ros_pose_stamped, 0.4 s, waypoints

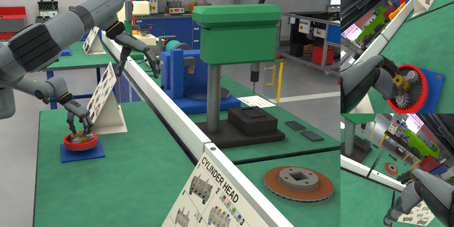R 481 -296 1256, 0 0 -100, 87 -50 0, 96, tips 17 -13 122, 29 106 123, 6 107 125, -18 107 121. L 409 140 915, 0 -2 -100, -68 73 -1, 35, tips 17 -22 123, 26 -73 125, 6 -73 125, -13 -40 63. Base. Camera -58 -1396 1559, 48 81 -34, 86 -52 -1
right_pose: {position: {x: 0.4805, y: -0.2958, z: 1.2557}, orientation: {x: 0.865, y: 0.501, z: -0.001, w: 0.001}}
right_gripper: {position: 0.0960}
right_thumb: {thumb_x: 0.0169, thumb_y: -0.0127, thumb_z: 0.1219}
right_index: {index_x: 0.0291, index_y: 0.1060, index_z: 0.1235}
right_middle: {middle_x: 0.0056, middle_y: 0.1070, middle_z: 0.1246}
right_ring: {ring_x: -0.0180, ring_y: 0.1068, ring_z: 0.1211}
left_pose: {position: {x: 0.4091, y: 0.1400, z: 0.9147}, orientation: {x: 0.365, y: -0.931, z: 0.009, w: 0.005}}
left_gripper: {position: 0.0352}
left_thumb: {thumb_x: 0.0169, thumb_y: -0.0215, thumb_z: 0.1233}
left_index: {index_x: 0.0259, index_y: -0.0734, index_z: 0.1246}
left_middle: {middle_x: 0.0056, middle_y: -0.0730, middle_z: 0.1245}
left_ring: {ring_x: -0.0132, ring_y: -0.0403, ring_z: 0.0626}
base: {forward: 0.0000, left: 0.0000, turn_left: 0.000}

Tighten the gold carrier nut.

right_pose: {position: {x: 0.4795, y: -0.2965, z: 1.2562}, orientation: {x: 0.866, y: 0.500, z: -0.001, w: 0.002}}
left_pose: {position: {x: 0.4101, y: 0.1418, z: 0.9167}, orientation: {x: 0.721, y: -0.693, z: 0.011, w: 0.004}}
left_gripper: {position: 0.0269}
left_thumb: {thumb_x: 0.0169, thumb_y: -0.0248, thumb_z: 0.1233}
left_index: {index_x: 0.0259, index_y: -0.0684, index_z: 0.1246}
left_middle: {middle_x: 0.0056, middle_y: -0.0680, middle_z: 0.1245}
left_ring: {ring_x: -0.0132, ring_y: -0.0403, ring_z: 0.0665}
base: {forward: -0.0001, left: 0.0001, turn_left: 0.001}
